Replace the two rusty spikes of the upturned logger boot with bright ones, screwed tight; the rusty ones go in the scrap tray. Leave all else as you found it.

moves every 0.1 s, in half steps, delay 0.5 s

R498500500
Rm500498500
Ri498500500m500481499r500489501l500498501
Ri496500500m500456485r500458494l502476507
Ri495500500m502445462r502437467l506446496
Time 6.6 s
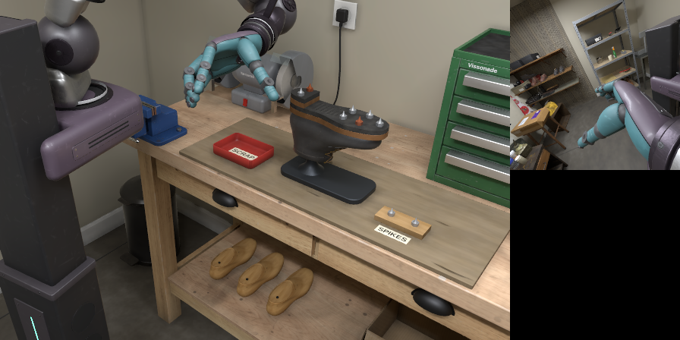C531 R494569426520545413406483470096t515488623i521606624m504606625r487607622l472604602e450490485

Rm502459456r503449447l507439468
Ri498500500m502482469r502477457l505461455
Rl501489465
Rm500499494r500500496l500500486
Rt500501500i500499500m500500495r500501495l500501493
R498498500t500512501i500489501
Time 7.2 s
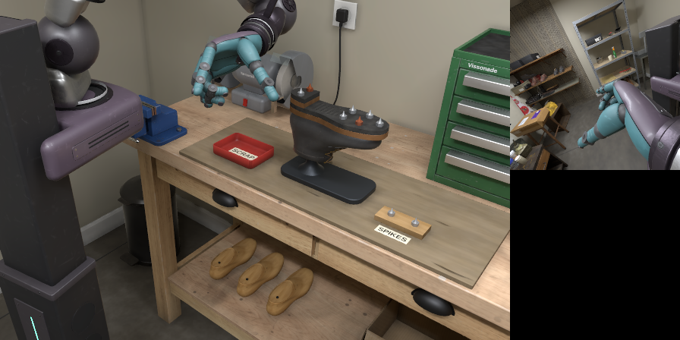C531 R494569426519545413406483471073t515488623i516605624m505548591r489543591l477550598e450490485

R498496500t500514501i500488501
R498494500t500513499i500485495
Rt500511493i500486488
Rt500513485i500487483
Rt501511485i501490488
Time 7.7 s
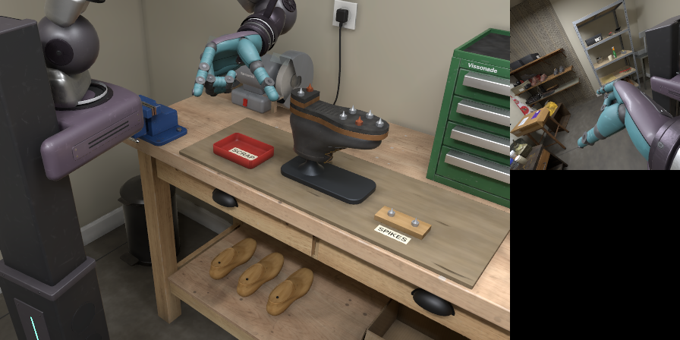C531 R494569426519545413406483470066t515491624i516601625m506543574r490540567l478539560e450490485

Rt501511489i501490494
Rt501510495i501490499
Ri501495500
Rt500503499i500496500
hold
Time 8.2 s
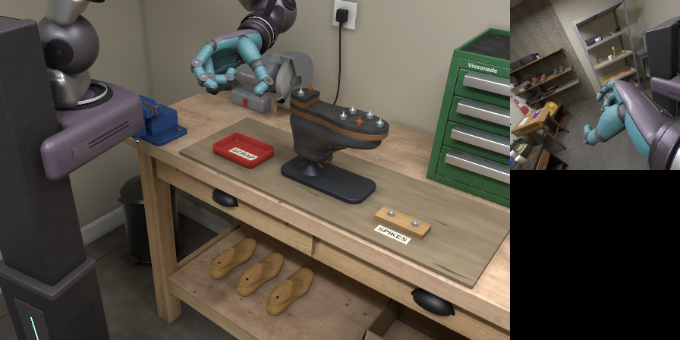C531 R494569426519545413406483470031t516514611i516577609m506543574r490540566l478539559e449490485

hold
R496500499t501503500
Rt500501500i500498499
Rt500505499i501494498m500500498r500500498l501501498
Rt500501500i500498500m500501500r500500499l501500500
Ri500502501m500500501r500500501
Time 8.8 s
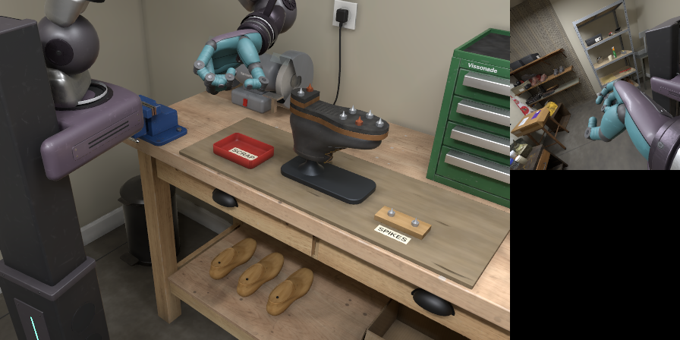C531 R494569426519545413406483470017t516523606i517568608m506543574r490540566l478539559e449490485

Rr500500501
Rm500500501l500500501 B500499499
B501491494
B501477485
B502462475
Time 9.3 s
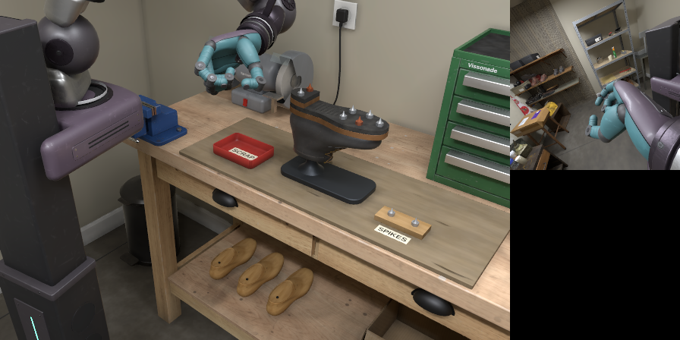C531 R493569426519545413406483470013t517527606i518565607m506544573r490540566l479539559e449490485

B502449466
B503441461
B502438459
B502441460
B502448464
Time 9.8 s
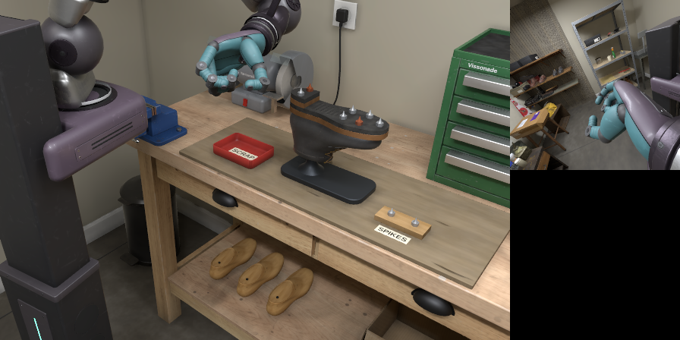C531 R498568420517544412405484474014t517526606i518567608m506543574r490540566l479539560e457490480

B502459471
B501472481
B501487491
hold
hold
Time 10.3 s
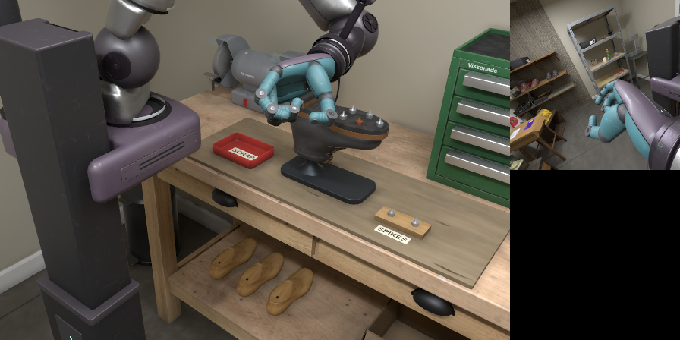C531 R520569391503545411402483489014t517526606i518567608m506543574r490540566l479539560e485490459

hold
hold
hold
hold
hold
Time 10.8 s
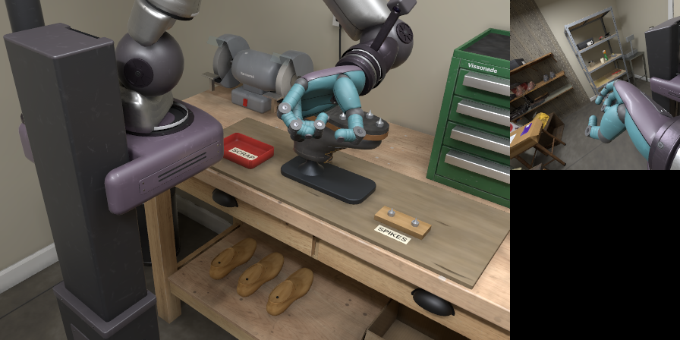C531 R521569387501545410402483491014t517526606i518567608m506543574r490540566l479539560e491490454

hold
R498502500
R498512500e500512500
R498526500e500526500
R498542500e500542500
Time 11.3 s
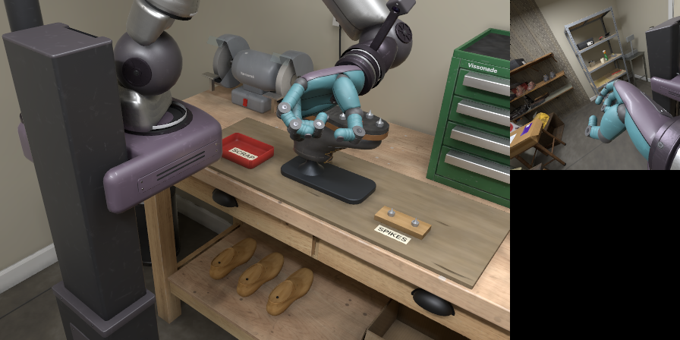C531 R522569386501545411402483491014t517526606i518567608m506543574r490540566l479539560e491490454

R498558500e504554499
R498566500e506560499
R498568500e506562499
R500562502e502560500
R500558502e500558500
R498556501e500558500
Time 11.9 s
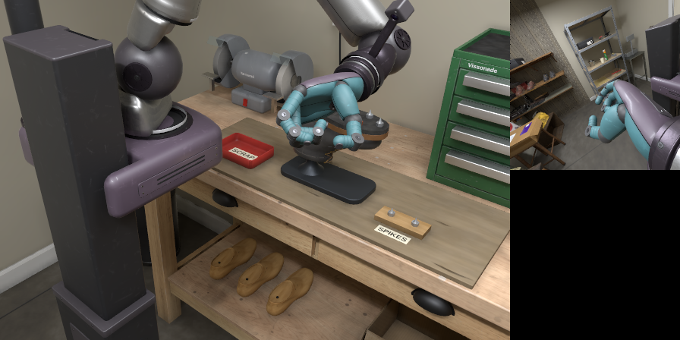C531 R522573386501545411402483491014t517526606i518567608m506543574r490540566l479539560e492495454

R498554500e498556500
R498556500e500556500
R498554500e500556500
R498554500e500556500
R498554500e500556500
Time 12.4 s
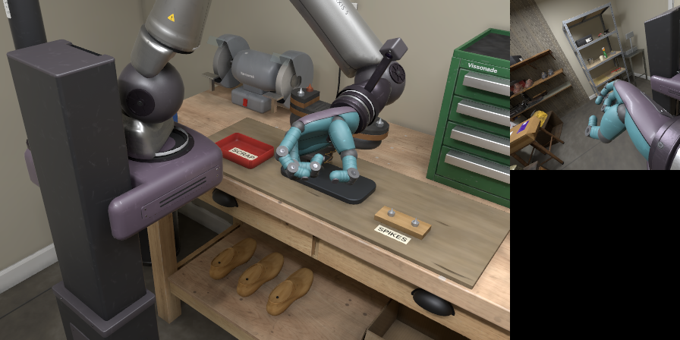C531 R522586387501545410402483491014t517526606i518567608m506543574r490540566l479539560e492507453

R498548500e494554501
R498536500e489546502
hold
hold
hold
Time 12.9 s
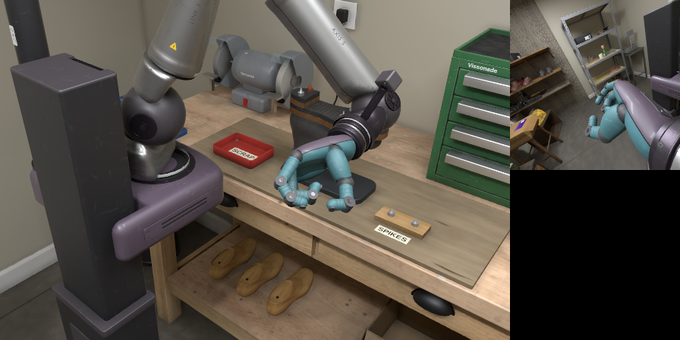C531 R522597386501545410402483491014t517526606i518567608m506543574r490540566l479539560e492518453

hold
R518510521496502472500
R537518542494506441500
R561528572490512403500
R574532596493520377500
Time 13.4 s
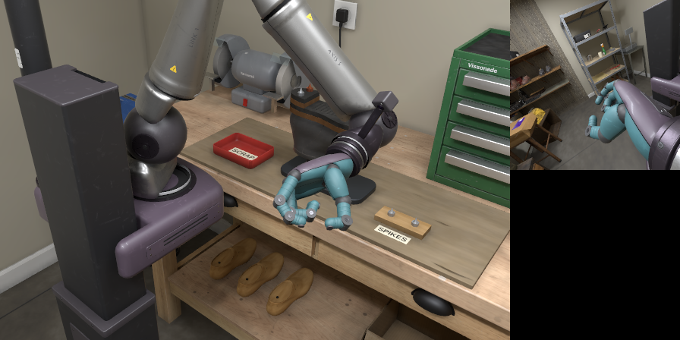C531 R522602386501545410402483491014t517526606i518567608m506543574r490540566l479539560e491524454

R582534614497528366500
R580534628506536364500
R576532636515544368500
R569528642524548376500
R563524649532554384500
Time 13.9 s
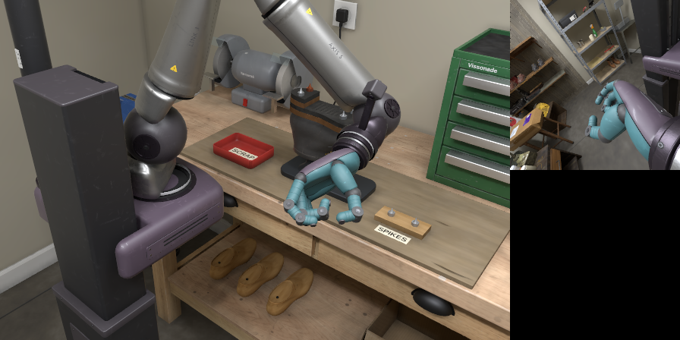C531 R530606395513537408403524496014t517526606i518567608m506543574r490540566l479539560e489523456

R558520654538556392500
R552514659544558402500
R548508660550560411500
R542500660556560423500
R537496661558560432500
